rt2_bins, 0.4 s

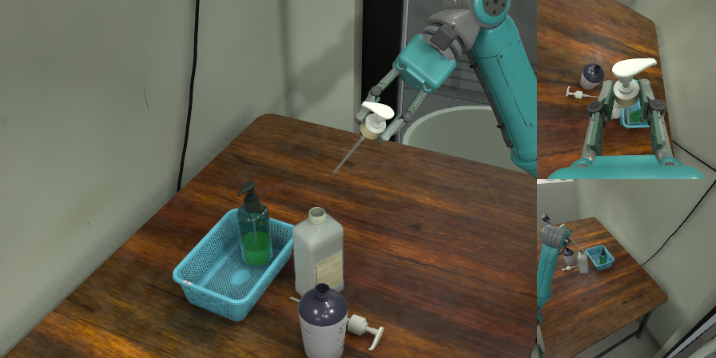R 820 307 1094, 32 80 -51, 85 0 53, 30. Camera 539 1030 1576, 44 -67 -60, -86 -50 -7

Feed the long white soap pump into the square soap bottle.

0 154 138 139 155 172 103 255
